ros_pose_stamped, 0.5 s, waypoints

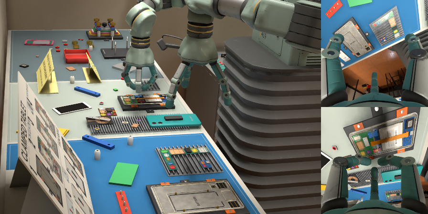R 454 -176 62, -1 2 -100, -72 70 2, 18, tips 0 -17 133, 14 8 132, -15 9 133. L 409 262 221, 0 0 -100, 0 -100 0, 142, tips 0 82 147, 71 -41 147, -71 -41 147. Base. Camera 786 1410 696, -23 -89 -39, -97 22 6
right_pose: {position: {x: 0.4540, y: -0.1758, z: 0.0622}, orientation: {x: 0.388, y: -0.921, z: -0.012, w: 0.001}}
right_gripper: {position: 0.0184}
right_thumb: {thumb_x: 0.0000, thumb_y: -0.0172, thumb_z: 0.1327}
right_index: {index_x: 0.0145, index_y: 0.0084, index_z: 0.1323}
right_middle: {middle_x: -0.0154, middle_y: 0.0088, middle_z: 0.1328}
left_pose: {position: {x: 0.4091, y: 0.2620, z: 0.2212}, orientation: {x: -1.000, y: 0.000, z: 0.001, w: 0.000}}
left_gripper: {position: 0.1421}
left_thumb: {thumb_x: 0.0000, thumb_y: 0.0820, thumb_z: 0.1466}
left_index: {index_x: 0.0711, index_y: -0.0411, index_z: 0.1465}
left_middle: {middle_x: -0.0711, middle_y: -0.0411, middle_z: 0.1465}
base: {forward: 0.0000, left: 0.0000, turn_left: 0.000}

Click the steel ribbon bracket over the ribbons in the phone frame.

right_pose: {position: {x: 0.5182, y: -0.1177, z: 0.0631}, orientation: {x: 0.637, y: -0.770, z: -0.039, w: 0.000}}
right_gripper: {position: 0.0188}
right_thumb: {thumb_x: 0.0000, thumb_y: -0.0173, thumb_z: 0.1327}
right_index: {index_x: 0.0147, index_y: 0.0084, index_z: 0.1323}
right_middle: {middle_x: -0.0156, middle_y: 0.0090, middle_z: 0.1328}
left_pose: {position: {x: 0.4093, y: 0.2624, z: 0.2209}, orientation: {x: -1.000, y: 0.000, z: 0.001, w: 0.000}}
base: {forward: -0.0001, left: 0.0000, turn_left: 0.000}
